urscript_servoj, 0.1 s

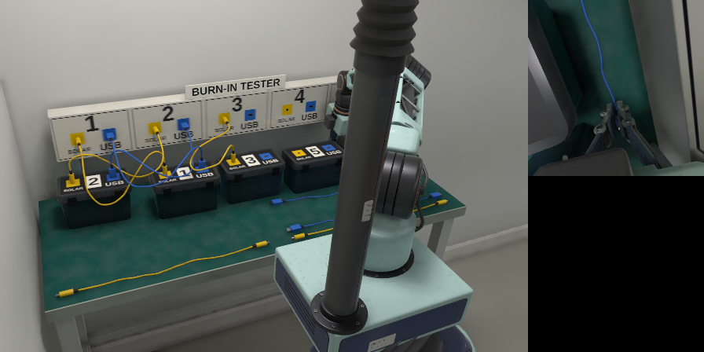R joints 43 75 38 52 -39 53 -102, 673 -303 22, 19 0 -98, 98 0 19, 6. Torso joints 340. Camera -530 473 795, 78 -35 -52, -39 -92 4
servoj([0.7439, 1.3138, 0.6563, 0.9064, -0.6743, 0.9261, -1.7720])
rq_move(245)
set_torso([0.340])

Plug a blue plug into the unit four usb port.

servoj([0.7559, 1.2761, 0.6600, 0.9414, -0.6677, 0.9320, -1.7650])
rq_move(255)
